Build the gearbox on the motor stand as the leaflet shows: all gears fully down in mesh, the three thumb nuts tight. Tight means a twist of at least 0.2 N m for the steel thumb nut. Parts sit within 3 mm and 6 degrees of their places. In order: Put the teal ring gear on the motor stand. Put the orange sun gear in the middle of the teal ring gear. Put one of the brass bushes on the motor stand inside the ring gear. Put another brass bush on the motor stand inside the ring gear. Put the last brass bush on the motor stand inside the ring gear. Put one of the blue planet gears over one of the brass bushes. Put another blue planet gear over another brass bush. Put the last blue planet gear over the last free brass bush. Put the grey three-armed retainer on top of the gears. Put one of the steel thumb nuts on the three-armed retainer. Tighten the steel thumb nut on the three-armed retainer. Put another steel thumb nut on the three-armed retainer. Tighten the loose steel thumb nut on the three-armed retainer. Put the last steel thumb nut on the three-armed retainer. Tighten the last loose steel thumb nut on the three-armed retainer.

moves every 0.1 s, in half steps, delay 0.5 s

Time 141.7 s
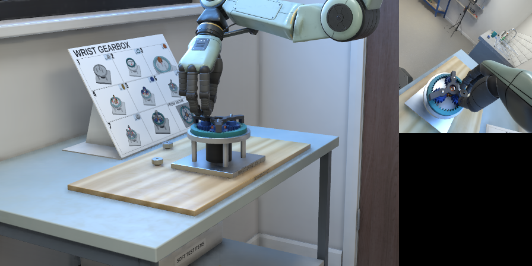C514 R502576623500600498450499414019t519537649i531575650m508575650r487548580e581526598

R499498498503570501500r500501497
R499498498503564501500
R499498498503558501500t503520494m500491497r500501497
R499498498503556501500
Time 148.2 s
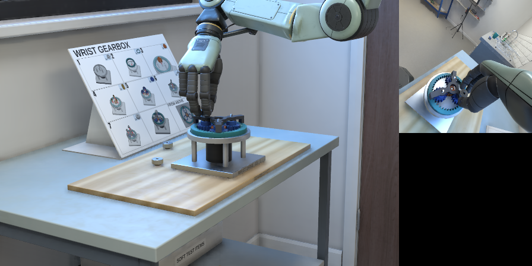C514 R502576623500600499455498411020t519536649i531575650m508576650r487548580e578525600

R501500497501576502500t503520494m500490496
R499498498503568501500t503519494i499490497r500500497
R499498498502562499500r500501497
R499500498501560502500t503518494m500491496r500501497
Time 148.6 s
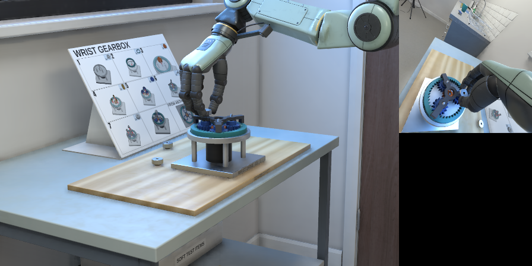C514 R502576623499600499411499454016t519538648i531574650m507573649r487548576e593529588

R499500496501556502500t503518495m500491497r500501497
R499500496502554499500t503517495i498492498m500492497r500501497
R499500496502554499500
R499500498502552499500t503516496r500501498
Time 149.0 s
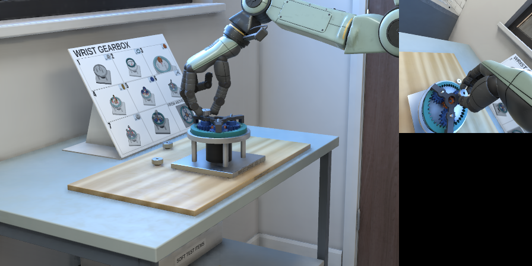C514 R502576623499600500400499506016t519538648i531574650m508573649r487549572e604530579

R497500499500552500500t503515496i499492498r500502499
R497500499500554500500t503514496i499493498m499492497
R497500497502558499500t503514496m499493497
R497500497502560499500t503513497i499494498
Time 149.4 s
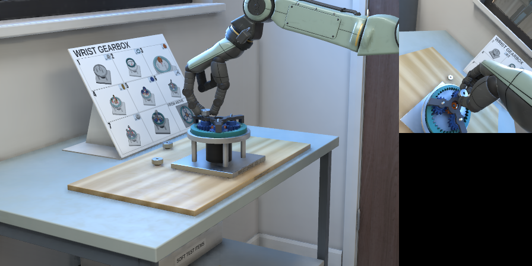C514 R502576623499600500411499546016t519538648i531574650m508573650r487550568e609530577

R497500499500564500500t503512497m500494498
R496500499499568498500i499495498
R496500499501576497500
R496500499501582497500t503511497
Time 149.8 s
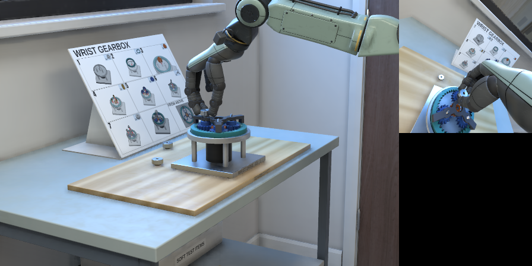C514 R502576622499600501438499578016t519538648i531574650m508573650r487552567e607530578

R496500499499578498500
R496500499499566498500t503513496
R496500499501544497500
R496498499501520497500
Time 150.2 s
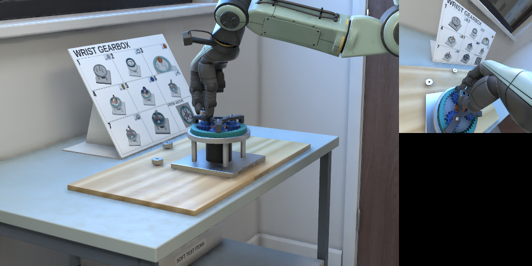C514 R502576622499600502485498599017t519537649i531574650m508573650r487552567e596530580

R496498501t503514496i499493498m500493497
Rt504515496m500492496
hold
Rt502508498i499497499m500496498
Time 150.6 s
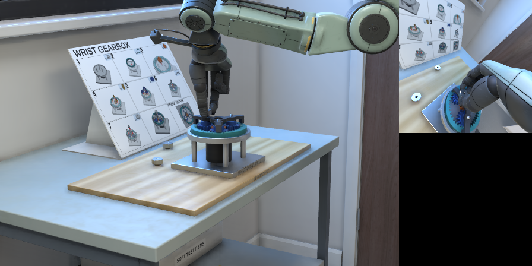C514 R502576622500600502532498595017t519538648i531574650m508573650r487552567e581528581

R496500501498498501500t499500500i500501500m500500501
R496500501498492501500m500501500
R498500501500484500500t500499500i500501500
R498500501500462500500i500501500m500501500
R500500500500434500500t501499500i500501500m500501500
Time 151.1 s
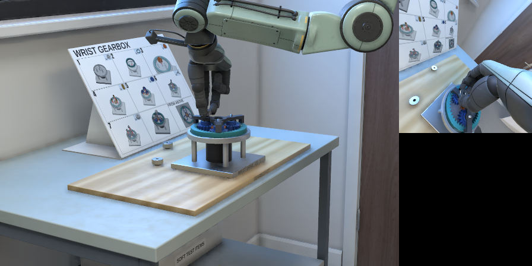C514 R502576622501600502535498594017t519537648i531574650m508573650r487552567e580527581

R502500499500420500500t501496500i500504500m500504500
R502500499501420502500t500496500
R502500499501424502500r500500501
R502500499501430502500t501500500m500503500r500498505
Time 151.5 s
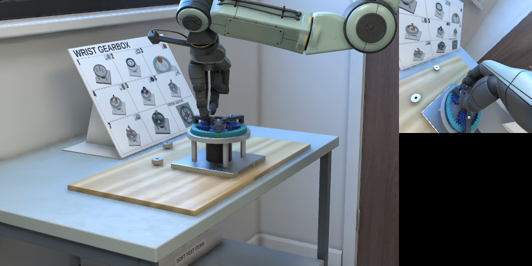C514 R501576622501600501520499598021t518535648i531575650m508575650r487552567e584528581

R502500499501436502500t501501500i500501500m500502500r500499506
R503502501501440502500r500499506
R503502501499444503500r500499506
R501500502498446501500r500498505
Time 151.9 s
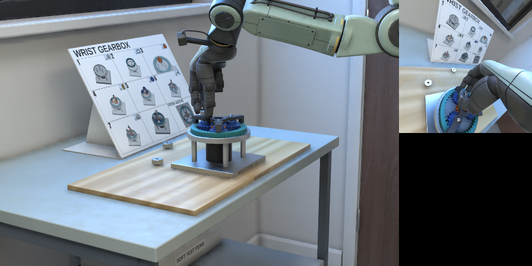C514 R502576622500600501461499592028t519532649i531579650m508579650r487552568e601530580

R501500502500448500500r500498504
R500500500500448500500
R500500500498448501500
R501500502498446501500r500500501
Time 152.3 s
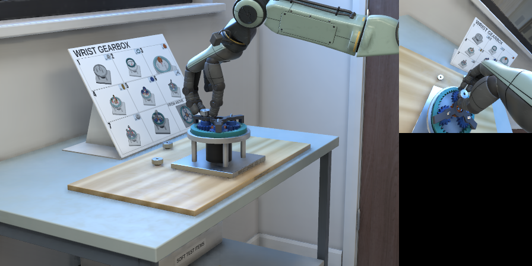C514 R502576622499600501424499565029t519532649i531580650m508581650r487550575e609530577

R501500502498444501500
R501502502500442500500
R501500502500438500500
R500500500499432498500
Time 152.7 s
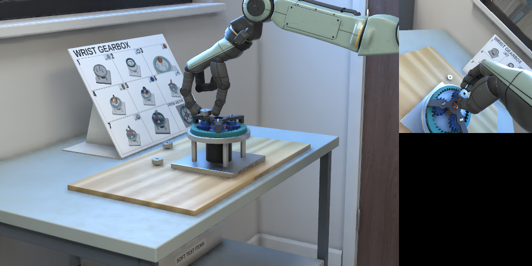C514 R502576622499600501405499530029t519532649i531580650m508581650r487548579e608530577

R501500502497426499500
R499500503497422499500
R499500503499414498500
R499500503499410498500
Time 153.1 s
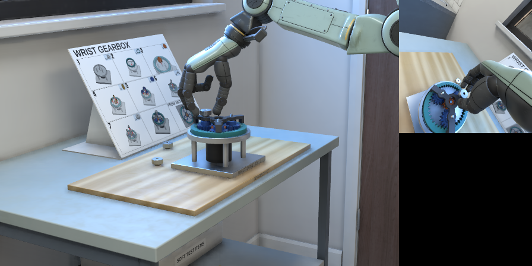C514 R502576623498600500401498485029t519532649i531580650m508581650r487548580e601530582

R498500501499422498500
R500500500499442496500
R502500499499468496500
R502498499499490498500
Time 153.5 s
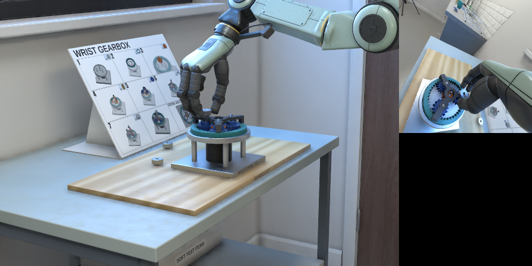C514 R502576623498600500427498432029t519532649i531580650m508581650r487548580e588528593

hold
hold
Rt500501500i500499500m500497499
R498502501t500505500i500495500m500494500
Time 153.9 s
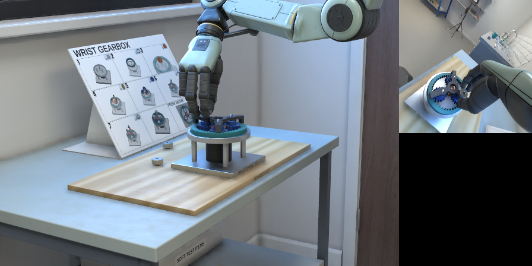C514 R502576623499600498463498407029t519532649i531580650m508581650r487548580e576524601

Rt500508500i500492500m500491500
R500500500499504498500t500504500i500495500m500495500
R502500499500512500500t500499500i500499500m500499500
R502500499500524500500t501509497i499496498m500495497r500500498
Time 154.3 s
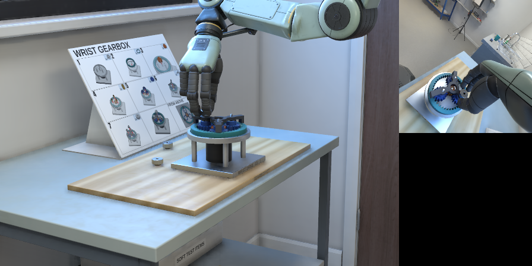C514 R502576623499600498464498407028t519533649i531580650m508580650r487548580e576524602

R502500499502554499500t502520494i498491497m499490496r500500496
R502500499502580499500t503528490i498487496m499487494
R502498499501588502500t503526491i498488496r500500496
R501500497501586502500t503526491i498487496m500487495r500500497
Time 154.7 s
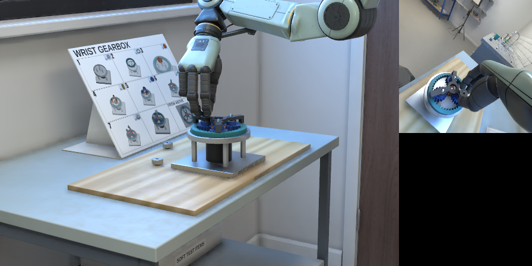C514 R502576623500600498460498408020t519536649i531575650m508575651r487548580e577524601

R501500497503582501500t504526491r500500497
R499500498503574501500r500501497
R499500498501568502500
R499500498501562502500r500501497
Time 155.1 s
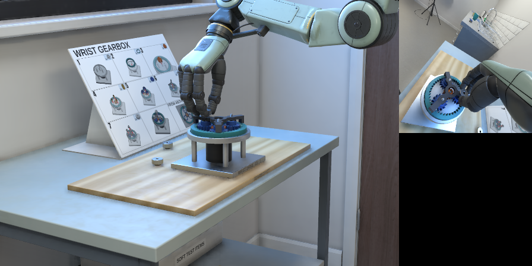C514 R502576623500600499420499441015t519539648i531574650m508573649r487548576e589528592

R499500496503560501500
R499500496503556501500t505525491m499488495r500501497
R499500496502554499500
R499500496500552500500
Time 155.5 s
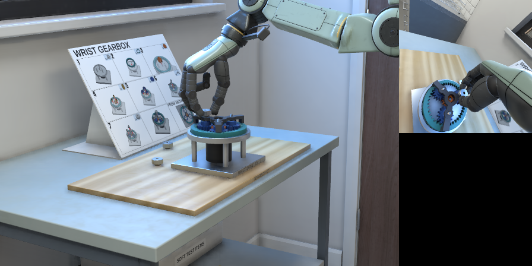C514 R502576623499600499400499494015t518539648i532573650m509573650r487549572e602530581

R497500499500552500500i497488496r500502499
R497500499502554499500
R497500497502554499500
R497500497502556499500
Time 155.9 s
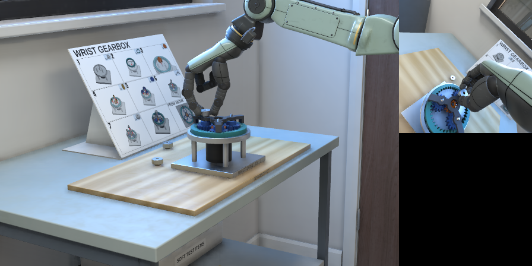C514 R502576623499600500407499537015t519539648i532573650m508573650r487550568e608530577

R496500499500560500500
R496500499500564500500
R496500499502568499500
R496500499501576497500
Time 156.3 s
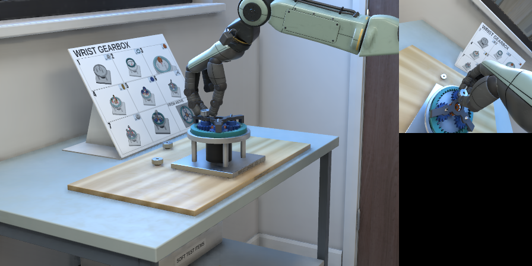C514 R502576622499600501429499570015t519539648i531574650m508572650r487552567e608530578

R494500500499582498500
R494500500499578498500
R496500501501566497500
R496498501501544497500
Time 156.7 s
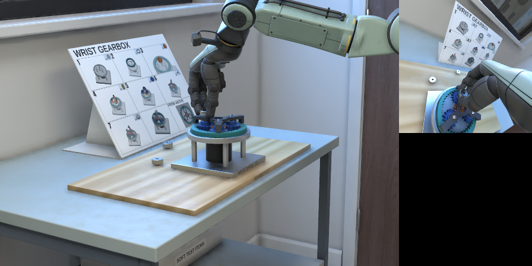C514 R502576622499600502470498595015t519539648i531574650m508572650r487552567e600530580

R496498501499520498500
hold
Rt508524492m499489495
hold
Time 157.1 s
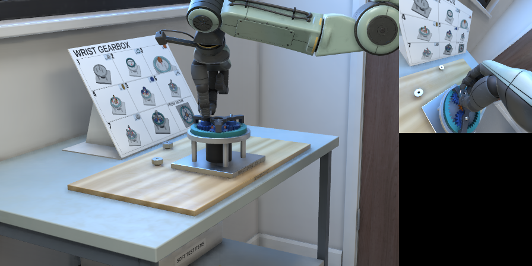C514 R502576622500600502526498597015t518539648i531573650m508572650r487552567e583528581

Rt504512496i499494498m500494497
Rt499500500i500499500m501500500
R499500503500494500500t500499500i500501500m501501500
R498500501500482500500
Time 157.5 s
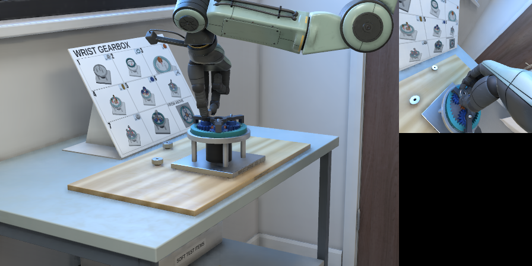C514 R502576622501600502534498594015t517539648i531573650m508573650r487552567e580527581

R498500501500462500500t501500500i500502500m500501500
R500500500500436500500m500501500
R502500499500422500500t500496500i500505500m500505500r500500501
R504500499500420500500t501495500m500506499r500498505
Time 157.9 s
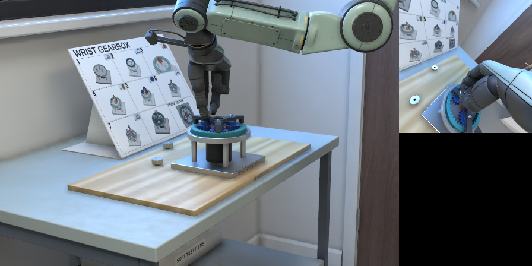C514 R502576622501600502532498595018t516536648i531574650m508574650r487552567e580527581

R503500501499424503500t502495500r500499506
R503500501499430503500t502499500m500502500r500499506
R502500499501436502500r500499506
R500500500501448502500m500499500r500498505
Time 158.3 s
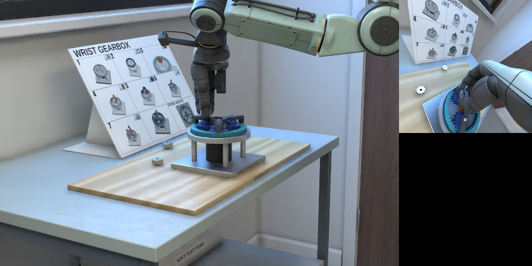C514 R501576622501600502490498599023t517535649i531576650m508577650r487552568e593530580

R500500500501462502500r500498504
R500500500499478503500
hold
R502500499500500500500r500500501
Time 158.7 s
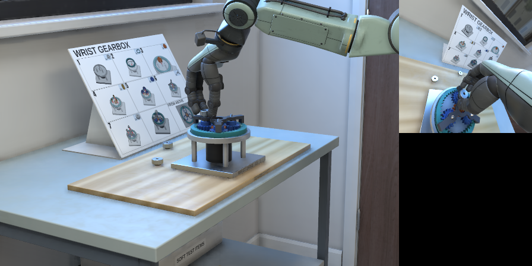C514 R502576622500600502440499580030t519531649i531580650m508581650r487550575e606530579

hold
R500500500
Rt501501500i499499500m500499500
Rt501505500i499495500m500496500
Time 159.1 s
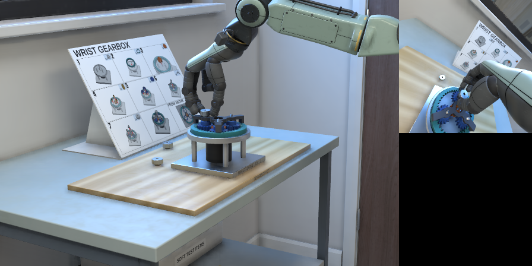C514 R502576622499600501426499567029t519532649i531580650m508580650r487548579e609530578

R501502502t500508500i500492500m500492500
Rt500509500i500495500m500495500
R500500500498502501500t500498500i500495500m500495500
Rt500504499i499497499m500498499
R500502500500502500500t501514495i499492497m500493497r500500497
R500502500500514500500t503526492i498489496m499490495r500500496
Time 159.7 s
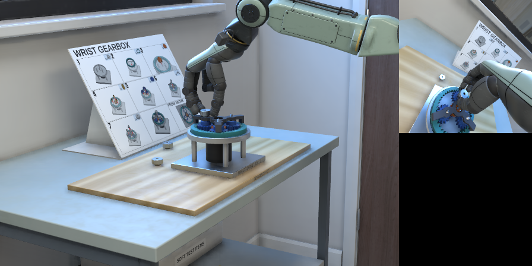C514 R502576622499600501426498568024t520534649i530577650m508578650r487548580e609530578

R502500499500526500500t503529490i498487496m499488495
R500500500502534499500i498487496r500500496
R498500501502536499500m500488495
R499500503500536500500t506526491r500500497
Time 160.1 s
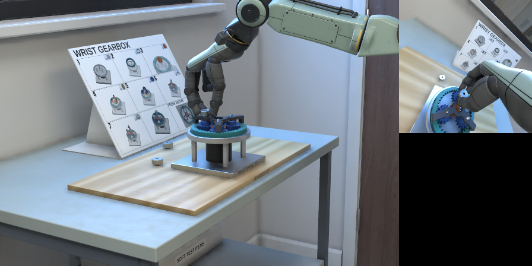C514 R502576623499600501427499568019t519535649i531573650m508574650r487548580e609530578

R499500503500536500500t508526491r500501497
R501500502499538498500
R501500502499538498500t509525491i497489496r500501497
R501500502500536500500
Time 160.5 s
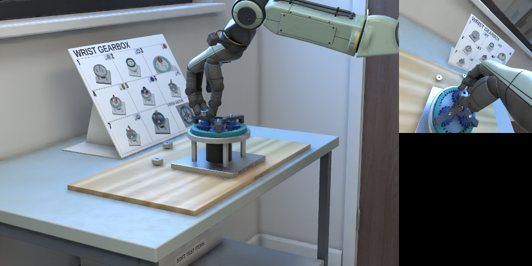C514 R502576622499600501442498582015t517539648i532572650m507573649r487548574e606530579

R501500502500536500500t509524492m499488495r500501497
R501500502499538498500i497490496
R501500502499538498500r500501498
R503500501499538498500m500488495r500501499
